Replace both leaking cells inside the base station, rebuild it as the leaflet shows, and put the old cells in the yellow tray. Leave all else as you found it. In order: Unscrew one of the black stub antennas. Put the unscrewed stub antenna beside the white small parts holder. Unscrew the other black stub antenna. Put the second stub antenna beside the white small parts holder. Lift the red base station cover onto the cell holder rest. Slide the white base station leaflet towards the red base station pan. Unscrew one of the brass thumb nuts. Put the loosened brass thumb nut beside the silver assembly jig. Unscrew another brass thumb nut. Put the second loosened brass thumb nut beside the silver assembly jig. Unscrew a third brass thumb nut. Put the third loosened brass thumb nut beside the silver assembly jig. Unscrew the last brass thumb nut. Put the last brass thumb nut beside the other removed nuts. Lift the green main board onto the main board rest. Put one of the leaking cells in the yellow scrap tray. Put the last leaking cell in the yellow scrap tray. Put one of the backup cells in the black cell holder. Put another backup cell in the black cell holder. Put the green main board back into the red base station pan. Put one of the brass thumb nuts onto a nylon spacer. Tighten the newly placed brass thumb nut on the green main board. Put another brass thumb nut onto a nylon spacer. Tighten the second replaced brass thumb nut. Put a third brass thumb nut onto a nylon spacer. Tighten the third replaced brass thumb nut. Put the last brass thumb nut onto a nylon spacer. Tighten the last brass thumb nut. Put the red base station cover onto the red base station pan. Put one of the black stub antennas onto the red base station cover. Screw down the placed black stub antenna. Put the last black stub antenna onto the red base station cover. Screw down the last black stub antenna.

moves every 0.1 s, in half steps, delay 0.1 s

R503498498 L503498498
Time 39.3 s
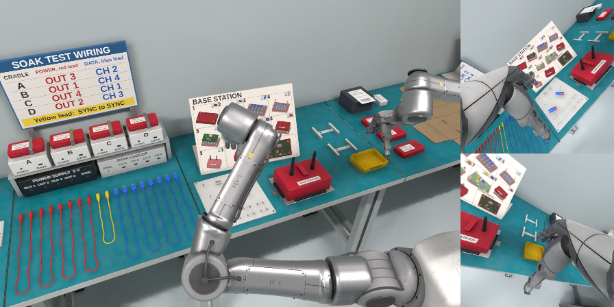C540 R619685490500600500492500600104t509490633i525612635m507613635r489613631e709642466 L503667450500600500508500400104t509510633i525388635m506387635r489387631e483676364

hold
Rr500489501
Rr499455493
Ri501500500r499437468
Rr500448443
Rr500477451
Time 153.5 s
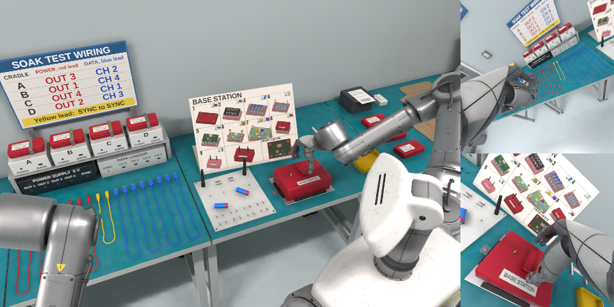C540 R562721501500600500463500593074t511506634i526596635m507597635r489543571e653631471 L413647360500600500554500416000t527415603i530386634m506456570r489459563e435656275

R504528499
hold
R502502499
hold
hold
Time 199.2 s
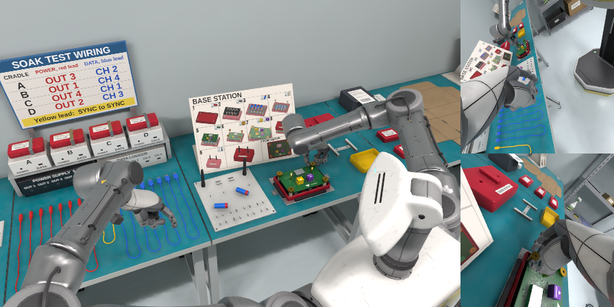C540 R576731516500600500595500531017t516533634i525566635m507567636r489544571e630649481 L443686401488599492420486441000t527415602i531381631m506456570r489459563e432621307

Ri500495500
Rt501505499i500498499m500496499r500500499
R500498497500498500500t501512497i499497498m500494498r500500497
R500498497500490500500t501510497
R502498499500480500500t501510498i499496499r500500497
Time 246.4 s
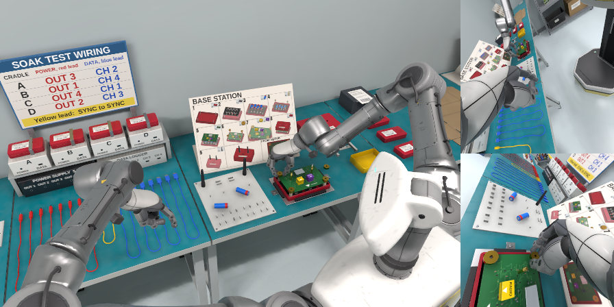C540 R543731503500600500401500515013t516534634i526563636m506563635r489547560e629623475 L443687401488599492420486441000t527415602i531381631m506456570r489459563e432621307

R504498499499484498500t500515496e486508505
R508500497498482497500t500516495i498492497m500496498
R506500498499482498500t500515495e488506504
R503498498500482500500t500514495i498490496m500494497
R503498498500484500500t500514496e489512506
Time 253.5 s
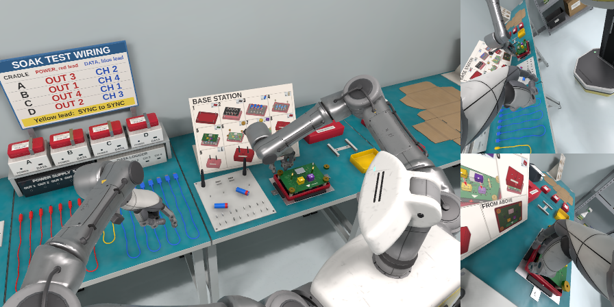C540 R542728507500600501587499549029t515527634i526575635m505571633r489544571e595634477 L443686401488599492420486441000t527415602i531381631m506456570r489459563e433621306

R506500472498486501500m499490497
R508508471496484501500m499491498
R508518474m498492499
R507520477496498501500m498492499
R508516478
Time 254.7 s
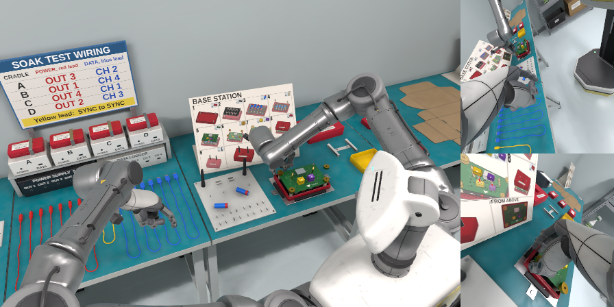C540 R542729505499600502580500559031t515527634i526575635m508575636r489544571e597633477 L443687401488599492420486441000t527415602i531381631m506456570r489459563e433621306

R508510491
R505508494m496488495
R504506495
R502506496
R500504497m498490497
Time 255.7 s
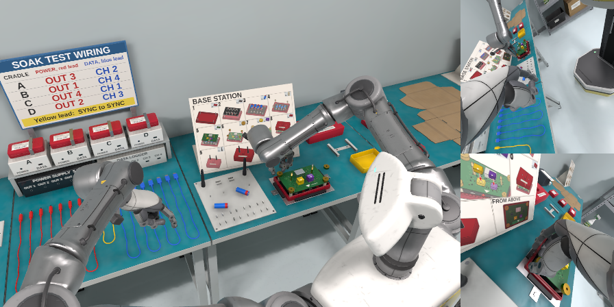C540 R541730507500600500582500558027t515527634i526575635m504565633r489544571e596635477 L443686401488599492420486441000t527415602i531381631m506456570r489459563e433621306

R499490506m503509503
R500484503500500500500
R503482500
hold
hold
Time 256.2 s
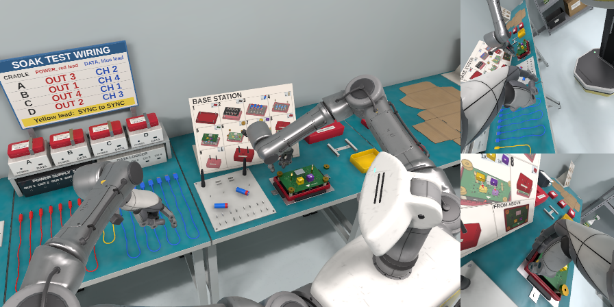C540 R541728508500600500582500558031t515527634i526575635m507574636r489544571e596634477 L443686401488599492420486441000t527415602i531381631m506456570r489459563e432621306

hold
hold
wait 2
R502498499e506524508
Re521550517
Re530574522
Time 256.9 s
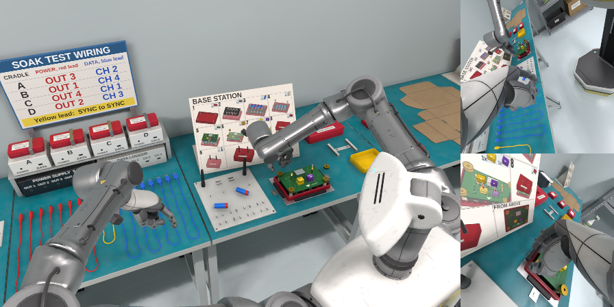C540 R540727508500600500582500558031t515527634i526575635m507574636r489544571e598638479 L443686401488599492420486441000t527415602i531381631m506456570r489459563e432621307

Re529582521
Re525582516
Re521580511
Re519584508
Re509562505
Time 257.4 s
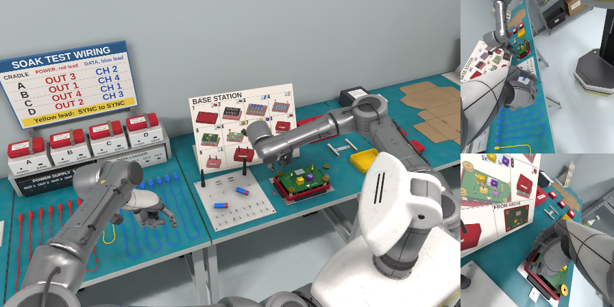C540 R540727508500600499582500558031t515527634i526575635m507574636r489544571e605658482 L443686401488599492420486441000t527415602i531381631m506456570r489459563e432621306

hold
hold
hold
R509498485e500490500 Le498500507
R512498473e503476500 Le498500507
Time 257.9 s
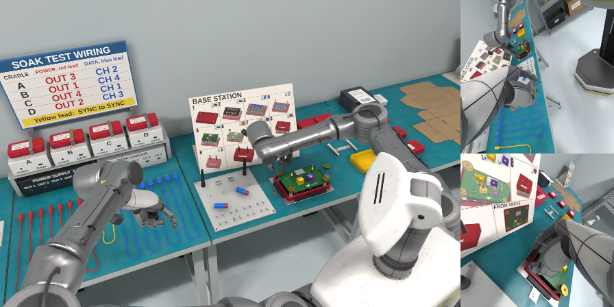C540 R541728507500600500582500558031t515527634i526575635m507574636r489544571e606660483 L443686401488599492420486441000t527415602i531381631m506456570r489459563e432621306

R514502472e502474499
R511508479500500500500e497484500 Le499500506
R506514488e494494499
R502514496e489492499
R503514498e489496499
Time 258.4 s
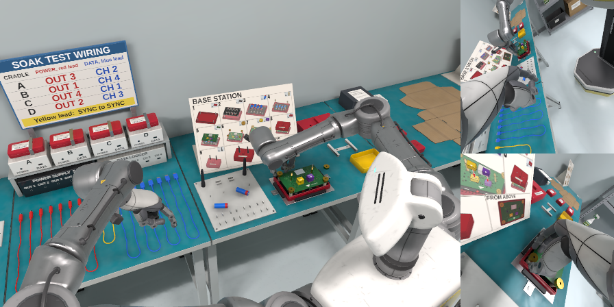C540 R543730503500600500582500558031t515527634i526575635m507574636r489544571e606656482 L443686401488599492420486441000t527415602i531381631m506456570r489459563e432621307

Re493486498
hold
hold
hold
hold
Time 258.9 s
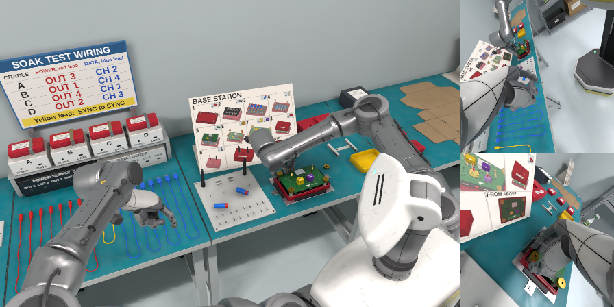C540 R543731503500600500582500558031t515527634i526575635m507574636r489544571e606654482 L443686401488599492420486441000t527415602i531381631m506456570r489459563e433622306

R503498500t500503500m500498500
R503498500500498500500t501506500i500496500m500494500e492492499
Re490480497
Rt501505500m500494500
Rt500499500i500496501m500494500
Rt500499500m500494500
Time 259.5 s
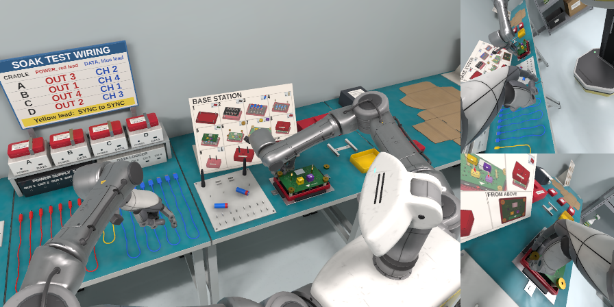C540 R543731503500600500581500558020t515532635i526570635m507567636r489544571e605651482 L443686401488599492420486441000t527415602i531381631m506456570r489459563e432621307

R503498500500498500500i500495500m500499499
R502498499500496500500i500493500
R502498499500488500500i500493500
R503498498500476500500i500493500e510490500
R503500498500454500500t500505499i499497498m500498499
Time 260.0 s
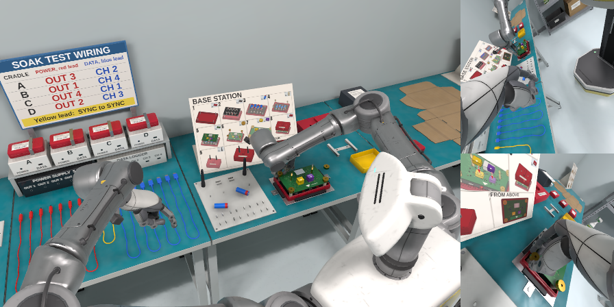C540 R543731503500600500577500563018t515531635i526563637m507566635r489544571e606651482 L443686401488599492420486441000t527415602i531381631m506456570r489459563e432621307

R502498499501434502500t501510498i499496498m500496499r500500498
R502498499500416503500t501512497i498495497m499495498r500500497
R504498499498400501500t501512497i499493498r500500497
R504498499500392500500t501512496i499492497m500495498r500500497
R504498499501392502500t501514496m500495498r500500497
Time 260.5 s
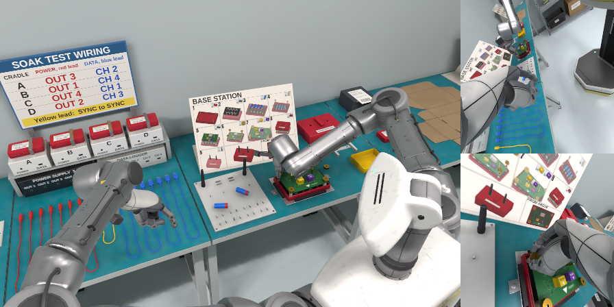C540 R542731503501600500508500600015t516533634i526563636m507565635r489544568e624648482 L443686401488599492420486441000t527415602i531381631m506456570r489459563e432621306

R504498499500392503500t501514496i498491497m500494498r500500497
R504498499500392503500t501514496i498492497r500501497e588492483
R504498499500390503500t501514496r500501497
R504498499498394504500t501514496r500501497
R506498501497408502500t501514496r500501497e516460488
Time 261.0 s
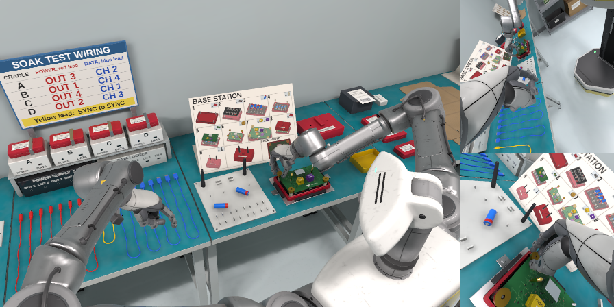C540 R542731503502600500429501570015t516533634i526563636m507564635r489545563e641646479 L443686401488599492420486441000t527415602i531381631m506456570r489459563e432621307

R506498501497422502500t501514496
R503500498498430501500t501513496r500501498
R503498500500444503500t500513496r500501499
R505496506501462502500t500513496e434434493
R504498505502470499500t500513496e470486500
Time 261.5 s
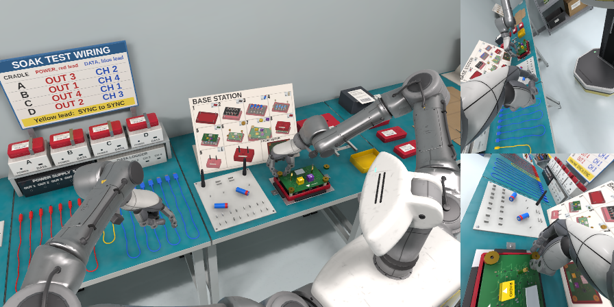C540 R543731503500600500401500512014t516534634i527564636m507565635r489546560e634628476 L443686401488599492420486441000t527415602i531381631m506456570r489459563e432621307

R502498499502470499500t500512497i497490497
R503498498499470498500t500512497
R504498499499470498500t500511497i498491497m500496498
R503498498499468498500t500512497m500495498
R502498499500448500500t500512496i498489496m500494497e491562517
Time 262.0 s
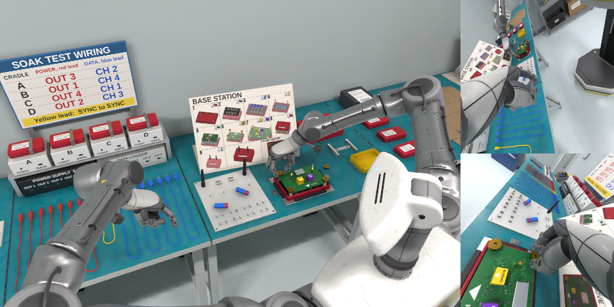C540 R543731503500600500401500488014t516534634i526564636m507564635r489546560e637636477 L443686401488599492420486441000t527415602i531381631m506456570r489459563e432621307

R502500499500418500500t500511497i498490497
R503498500500398500500t500511497m500495498e440576524
R503498500497390500500t500513497m500495498
R502498499499390498500t500512497e394550516
R502500499499392498500t500512496
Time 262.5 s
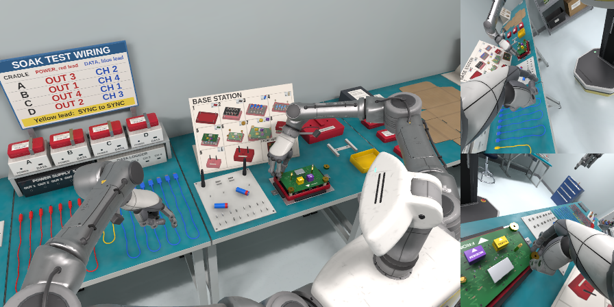C540 R543731503499600500447500415014t516534634i527564636m507564635r489546560e624654483 L443686401488599492420486441000t527415602i531381631m506456570r489459563e432621307

R502498499500392497500t500512496e383530502
R502500499500392497500t500513496
R502498499502404496500t500513497e407514491
R502498499502426496500t500513497
R502498499502454496500t500513497
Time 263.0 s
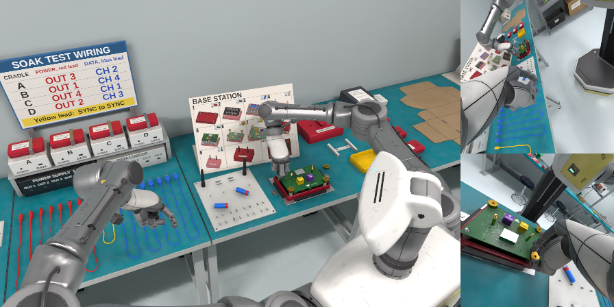C540 R543731503499600499530499405014t516533634i526563636m507564635r489546560e602659482 L443686401488599492420486441000t527415602i531381631m506456570r489459563e432621307

Rt500513496
Rt500513496
R503498500502500499500t499510497i498492497m500496498
Rt499508498i498494498m500497499
Rt500503499i499497499m500499499
Rt500499500i500499500m500499500
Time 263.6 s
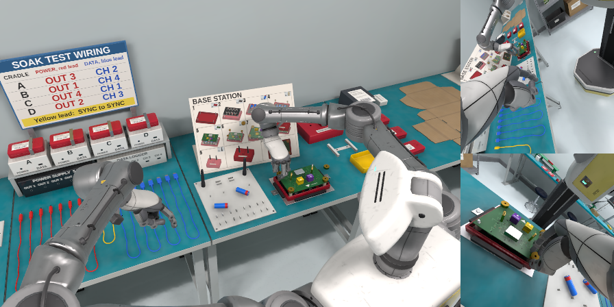C540 R543731503500600500538499407015t516533634i526564636m507564635r489546560e600659482 L443686401488599492420486441000t527415602i531381631m506456570r489459563e432621306

R503498500500506500500i501500500m500500499
R504498499500514500500i500500499m500501500
R504500499501544502500t500499500i499501500e524496504
R504500499501582502500t500498500i499502500m500502500
R504498499500604500500t499495500i499506500m500506500r500499502e578486506
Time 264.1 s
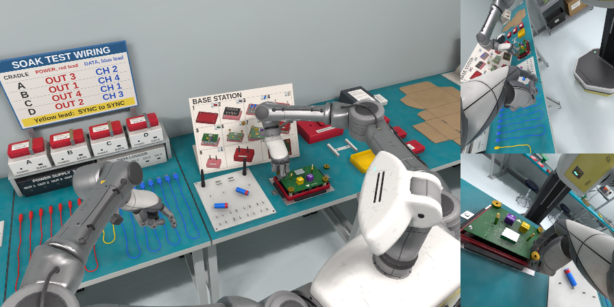C540 R542731503500600501507501400019t515531634i526566636m507567635r489546560e606658483 L443687401488599492420486441000t527415602i531381631m506456570r489459563e432621307

R504498499498610501500t499496500i499508499m500506500r500499505
R503498500500612503500t500499500r500497507
R503496500500614503500t500502500m500501501r500498507e605468492
R503496498500612503500i500499500r500499506
R503496498502612503500m500499500e572438482
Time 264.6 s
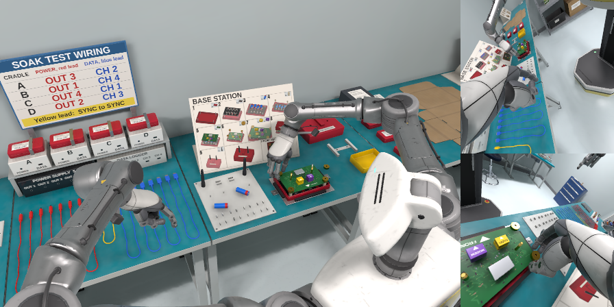C540 R543731503502600500420501440028t515529634i525573635m507572636r489543569e631650481 L443686401488599492420486441000t527415602i531381631m506456570r489459563e432621306

R502500496501592504500
R500496497501564504500
R500498497500546503500e501452489
R500498497501540502500
R502498499501540502500
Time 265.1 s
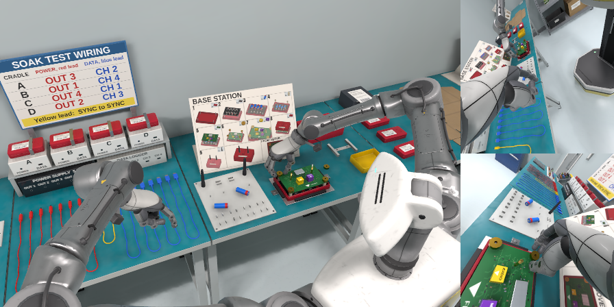C540 R543731503501600500400501495026t515529634i525572635m507572635r489544571e636635477 L443686401488599492420486441000t527415602i531381631m506456570r489459563e432621307

R503498500501538502500e465438487
R503496498501534502500
R501498492500528500500e517516502
R502502493500526500500
R504502499501526502500
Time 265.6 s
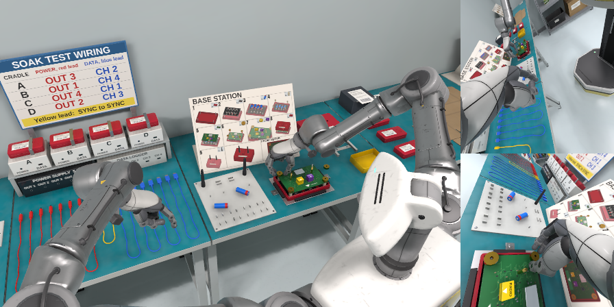C540 R543731503501600499403501524026t515529634i525572635m507572635r489544571e637631476 L443686401488599492420486441000t527415602i531381631m506456570r489459563e432621307

R503498500501528502500
R500498497501528502500
R502498499501526502500
R502500499501530502500
R502500499500556500500
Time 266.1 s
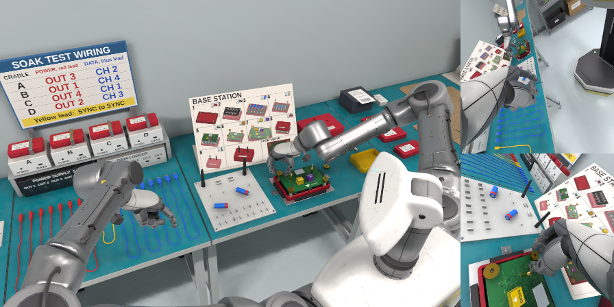C540 R543731503501600500412500548026t515529634i525572635m507572635r489544571e644641477 L443686401488599492420486441000t527415602i531381631m506456570r489459563e432621307

R502500499500588500500
R500498497501606502500
R498498497501612502500e425520520
R498498497502612499500
R499498498500612497500
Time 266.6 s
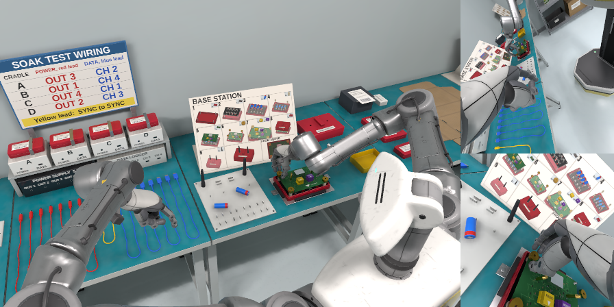C540 R543731503498600499474500596026t515529634i525572635m507572635r489544571e637648480 L443686401488599492420486441000t527415602i531381631m506456570r489459563e432621307

R500498497500612497500e390512512
R502500496499610496500e384496504
R502500496501610494500
R500498497501608494500e402508495
R500498497499584496500e425498492
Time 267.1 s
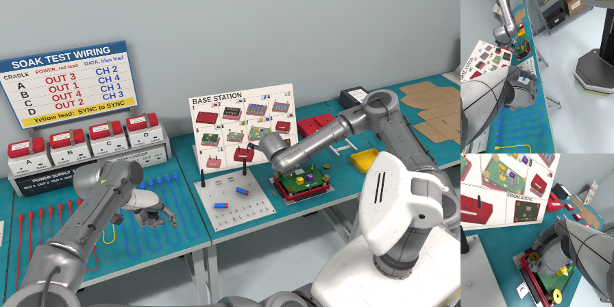C540 R543731503499600501574500568026t515529634i525572635m507572635r489544571e608651482 L443686401488599492420486441000t527415602i531381631m506456570r489459563e432621307

R500496497498556497500e444482490
R502496496499528498500
hold
hold
hold
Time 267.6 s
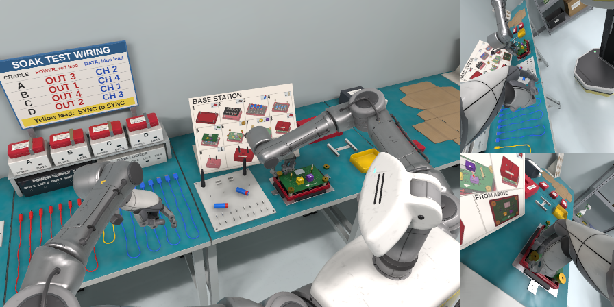C540 R543731503500600500589500546026t515529634i525572635m507572635r489544571e602648481 L443686401488599492420486441000t527415602i531381631m506456570r489459563e432621306

hold
Re500518503
Re506532505
Rt500501500m500499500e509540505
Rt501505500i500496500m500496500e508536504
R503500500m500495500
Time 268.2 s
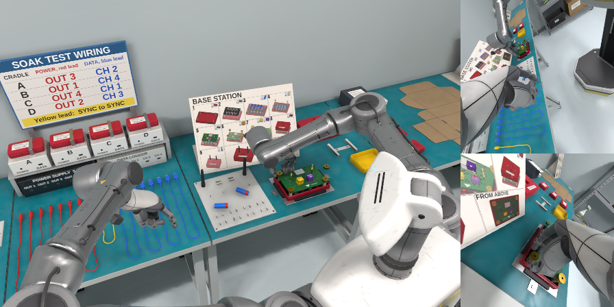C540 R543731503500600500589500547025t515530634i525572635m507571635r489544571e604654482 L443686401488599492420486441000t527415602i531381631m506456570r489459563e432621306

R503500500t501505500i500495500m500495500e498520501
Rt500500499i500495500m500495500e500510500
Rt500499500i500495500m500495500
Rt500501500i500499500m500499500
R502498499500498500500t501508499i500499499m500499499
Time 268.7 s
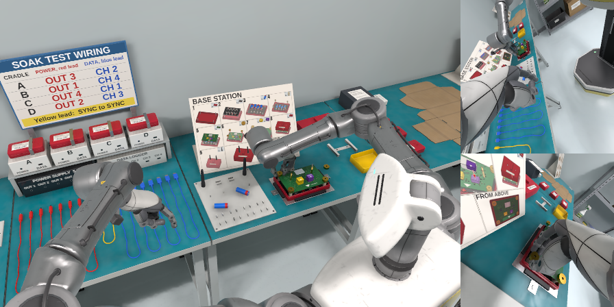C540 R543731503500600500589500547017t515531634i526565636m507564636r489544571e604656482 L443686401488599492420486441000t527415602i531381631m506456570r489459563e433622306

Rt502514497i499497499m500497498r500500497
R502500499500490500500t502517495i499494498m499494497
R503498500500478500500t501515495r500500497
R504498499500458500500t501515495i499492497m499492497r500500497
R506498501500440500500t501514496r500500497
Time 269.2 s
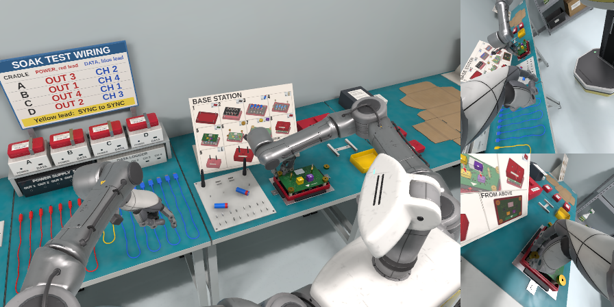C540 R542731503500600500583500556013t516535634i526566635m506564635r489544567e607655482 L443686401488599492420486441000t527415602i531381631m506456570r489459563e433622306

R504498499500418500500t501514496r500501497
R504498499500400503500t501514496r500501497e577482501
R504498499500390503500t501515496r500501497
R504498499500386503500t501515495r500501497
R503498500500386503500t501514496e601492487
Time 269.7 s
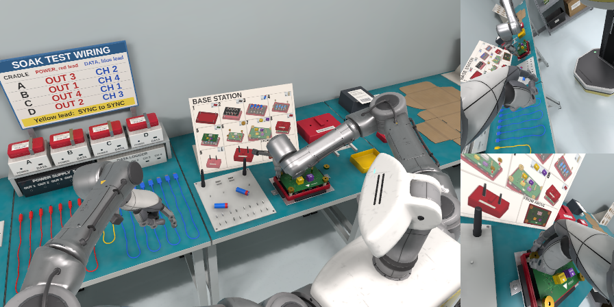C540 R543731503501600500515500599013t516535634i526565635m506564635r489545562e627652482 L443686401488599492420486441000t527415602i531381631m506456570r489459563e432622306

R503498498500388503500t501514495r500501498
R503498498500388503500t501514496r500501499e581484480
R503500498500386503500t500514496
R503500498500394503500t500514496m501493497
R503500498498406501500t500514496
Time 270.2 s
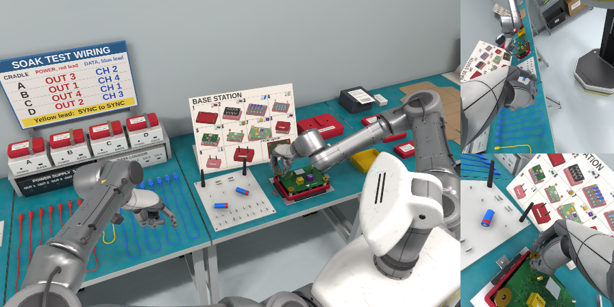C540 R543731503501600500424501565013t516535634i526565635m506564635r489546560e645646478 L443686401488599492420486441000t527415602i531381631m506456570r489459563e432621307

R502500499497416502500t500514496e468428494
R501498502497432502500t500514496i498493498
R502498503501450502500t500514496e456452499
R501498502503456500500t500514496e486510505
R502500499500454500500t500514496
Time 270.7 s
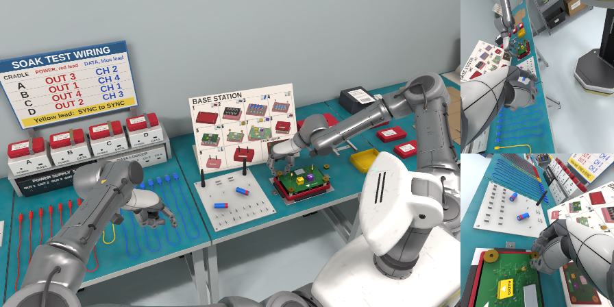C540 R543731503500600501400500509013t516535634i526565635m507564635r489546560e639635477 L443687401488599492420486441000t527415602i531381631m506456570r489459563e432621307

R502500499499446498500t500514496
R502500499499428498500t500514496
R503498498499410498500t500514496
R503498498497396500500t500514496e433570521
R502500499497390500500t500514496
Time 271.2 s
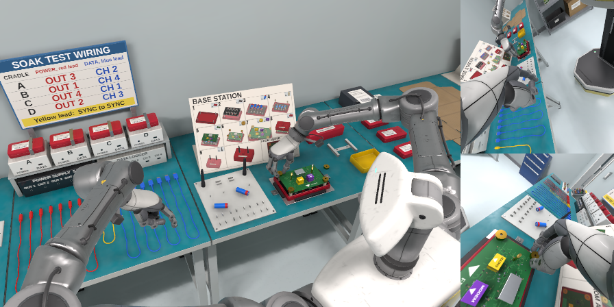C540 R543731503500600501414500448013t516535634i526565635m507564635r489546560e633652481 L443686401488599492420486441000t527415602i531381631m506456570r489459563e432621307

R500500497499388498500t500514496e391548513
R503500498500386497500t500514496
R503500498500386497500t500514496e376518500
R502500499500392497500t500514496
R502498499502410496500t500514495e411504490
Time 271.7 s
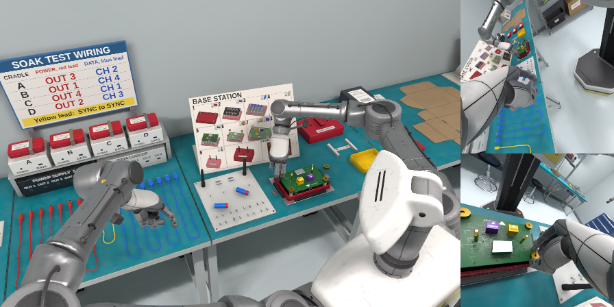C540 R543731503498600500498500400013t516535634i526565635m507564635r489546560e608659483 L443687401488599492420486441000t527415602i531381631m506456570r489459563e432622306

R504498499502432496500t500515495
R504498499502462496500t500515495
R504498499500486497500t500515496
Rt500515496
Rt500515496
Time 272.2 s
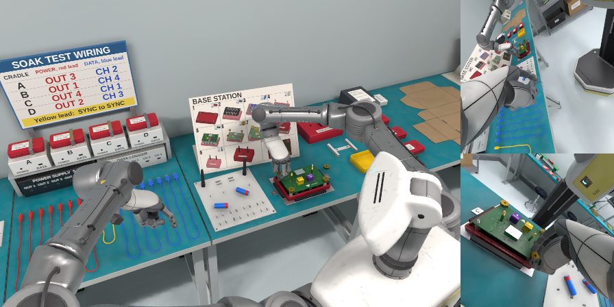C540 R542731503499600499538500408013t516535634i525565635m507564635r489546560e600659482 L443686401488599492420486441000t527415602i531381631m506456570r489459563e432621306

Rt500515495
Rt500515495
R506500501t500515495
Rt500514496
Rt499514496
Rt499514496
Rt499515496
Rt499515496
Rt500507498i499497499m500496498
Rt500500499i500499500m500499500
R506500501500504500500t500499500i500501500m500501500
R506500501500512500500
R506500501502538499500t500499500i500501500m500501500
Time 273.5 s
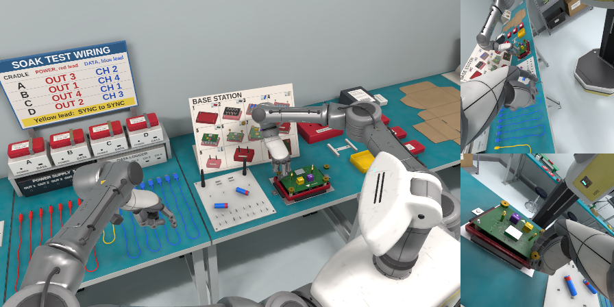C540 R543731503500600500536500407017t516533634i526566635m507565636r489546560e601659482 L443686401488599492420486441000t527415602i531381631m506456570r489459563e432621307

R504500499502574499500i500502500m500501500e543496507
R504498499501602502500t499496500i500505500m500505500
R504498499500612503500i500505500m500506499r500498505e593484506
R504496499500612503500t500498500i500503500m500505499r500499506
R503496500500612503500m500502500r500499507e601470493
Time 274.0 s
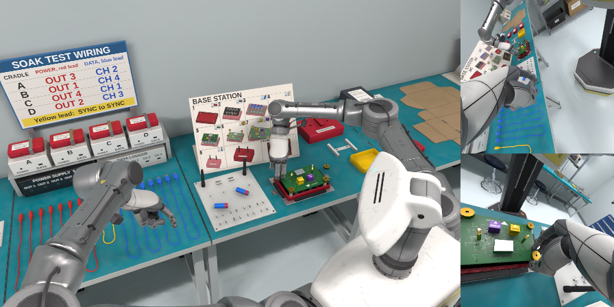C540 R543731503501600501463501407026t515529634i526571635m507571635r489545563e621655483 L443686401488599492420486441000t527415602i531381631m506456570r489459563e432621306

R502496499500614503500m500500501r500499506
R502496499501614504500m500499500e582446482
R503498498501598504500m500499500r500499503
R502496496501570504500
R500498497501550504500e506452488
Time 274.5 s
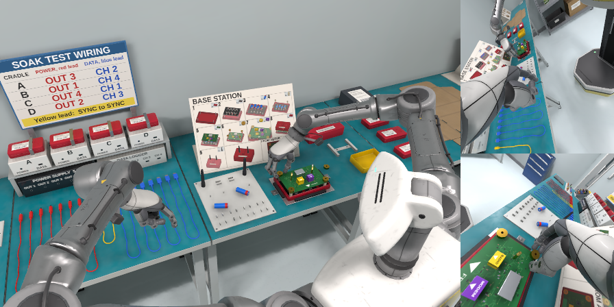C540 R543731503502600500403502474026t515529634i526572635m507572635r489543571e638642479 L443686401488599492420486441000t527415602i531381631m506456570r489459563e432621307

R499498498501544504500
R500498500501544502500
R503496498501542502500e477450490
R502496493500536500500
R503500490498534501500
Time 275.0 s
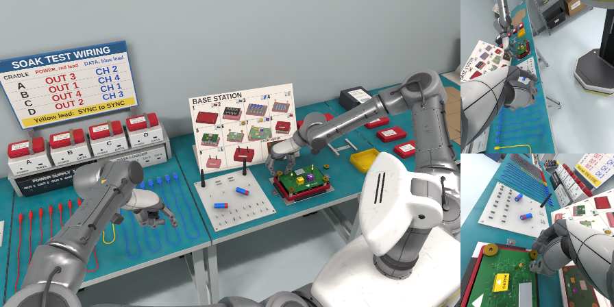C540 R543731504501600500401501513026t515529634i526572635m507572635r489543571e636629476 L443686401488599492420486441000t527415602i531381631m506456570r489459563e432621307

R502502496500534503500
R503500500502536503500
R502498499501534502500
R500498497501536502500
R500498497500560500500
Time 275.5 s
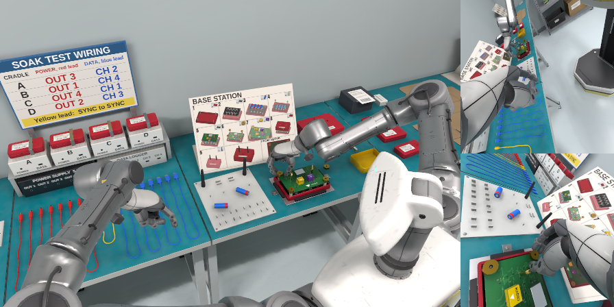C540 R543731503501600500408501540026t515529634i526572635m507572635r489543571e644640477 L443686401488599492420486441000t527415602i531381631m506456570r489459563e432621307

R502500499500590500500
R500500500501606502500
R499498498503610500500
R499498498502610499500e408516521
R499500496500610497500
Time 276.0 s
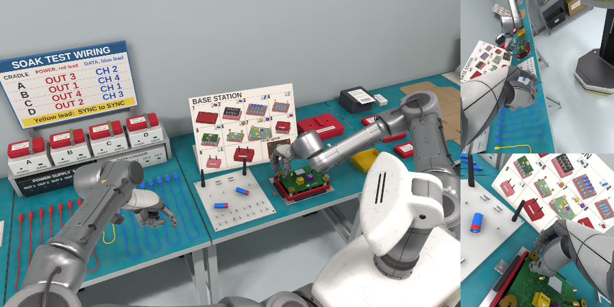C540 R543731503499600499472500596026t515529634i526572635m507572635r489543571e634651481 L443686401488599492420486441000t527415602i531381631m506456570r489459563e432621307

R499500496500612497500e389508513
R500500497500612497500e385498505
R500498497499612496500
R502496496499610496500e404510496
R501498494499586496500t500501500e424498493
